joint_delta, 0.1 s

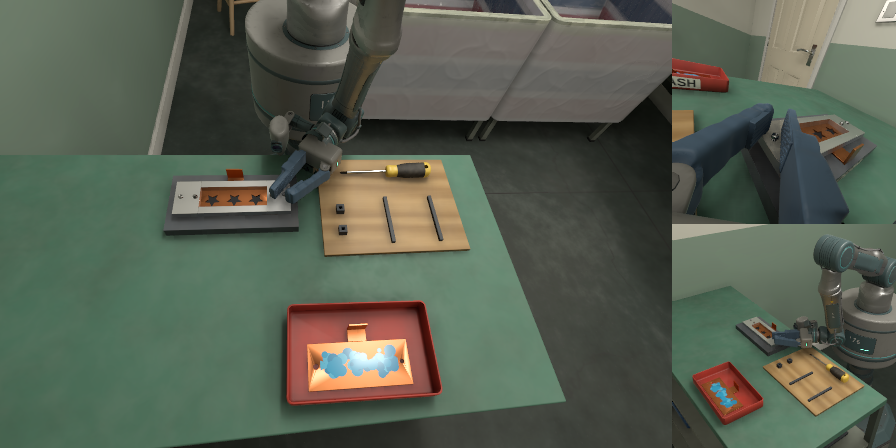R joints 14 61 139 -134 101 14, 438 -282 54, 52 -85 -5, -86 -52 0, 15. Torso joints 144. Base. Camera 818 -426 604, -41 33 -85, 47 88 11

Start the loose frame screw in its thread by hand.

R501481511498495494500 B500500500
